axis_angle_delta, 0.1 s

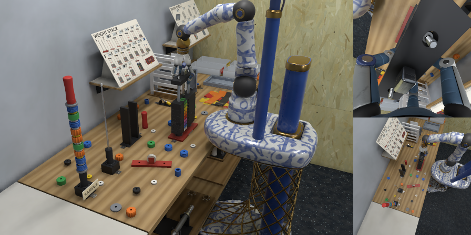R 401 -21 306, 3 0 -100, 100 1 3, 35, tips 0 -37 146, 14 14 143, -14 14 142. Base. Camera -309 1477 955, 39 -79 -46, -90 -44 0

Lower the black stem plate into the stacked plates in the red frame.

position: -0.1 0.0 -0.4; rotation: 0.04 0.91 0.41 0.3; gripper: 2.0; thumb: 0.0 1.4 -0.3; index: -0.3 -0.8 -0.3; middle: 0.4 -0.8 -0.3
base: 0.0 0.0 0.0
